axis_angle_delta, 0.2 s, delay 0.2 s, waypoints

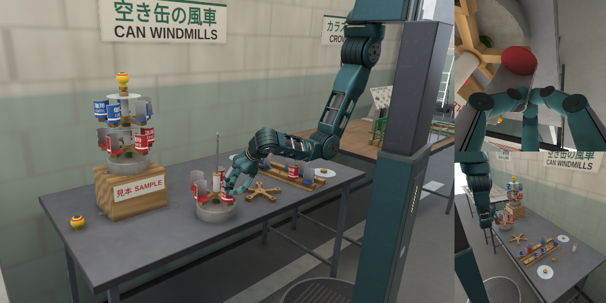R 311 398 143, 35 32 -88, -67 75 0, 0, tips 0 -10 152, 5 3 151, -5 3 152. Base. Camera -387 1195 643, 63 -71 -32, -74 -67 2

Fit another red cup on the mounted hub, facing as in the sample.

position: 0.0 0.0 -0.2; rotation: 0.41 -0.47 0.78 0.8; thumb: 0.0 -0.1 0.0; index: 0.1 0.1 0.0; middle: -0.1 0.0 0.0
base: 0.0 0.0 0.0
